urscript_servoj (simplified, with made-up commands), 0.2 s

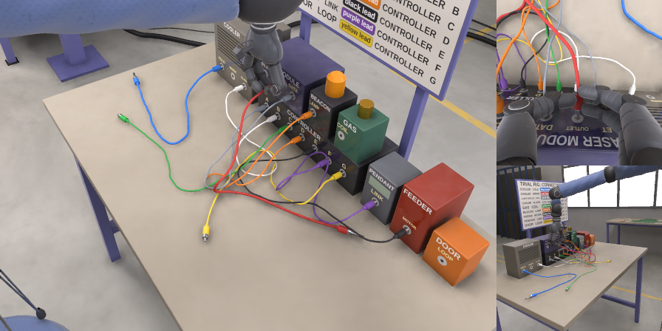R joints 86 37 -104 81 -72 -4 59, 876 -287 144, 6 -1 -100, 26 97 0, 5, tips 0 -16 159, 15 8 162, -15 14 160. Torso joints 862. Base. Camera 93 -925 874, 53 47 -70, 66 -75 0
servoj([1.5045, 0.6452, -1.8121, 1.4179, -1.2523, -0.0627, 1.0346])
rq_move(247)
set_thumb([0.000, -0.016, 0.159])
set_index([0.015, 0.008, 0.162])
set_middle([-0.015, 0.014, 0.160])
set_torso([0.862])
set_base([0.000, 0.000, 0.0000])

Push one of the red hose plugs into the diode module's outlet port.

servoj([1.5045, 0.6407, -1.8119, 1.4009, -1.2502, -0.0595, 1.0236])
rq_move(255)
set_thumb([0.000, -0.003, 0.151])
set_index([0.015, -0.005, 0.154])
set_middle([-0.015, 0.005, 0.155])
set_base([0.000, 0.000, 0.0002])
